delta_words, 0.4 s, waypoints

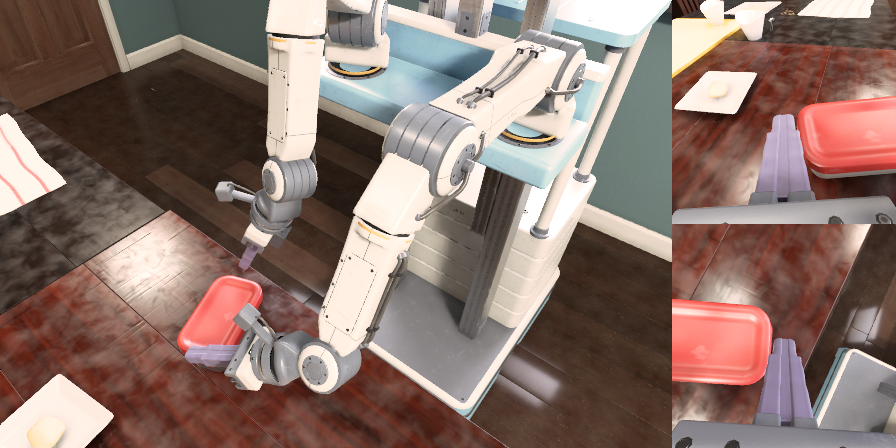R -170 667 603, -40 90 14, 33 0 95, 0. L -222 663 407, -86 42 30, 33 0 94, 0. Camera 766, -1 69 72, 100 1 0

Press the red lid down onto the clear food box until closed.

R left 3 up 3 near 5 tipaway 0 L up 4 away 8 tipaway 0
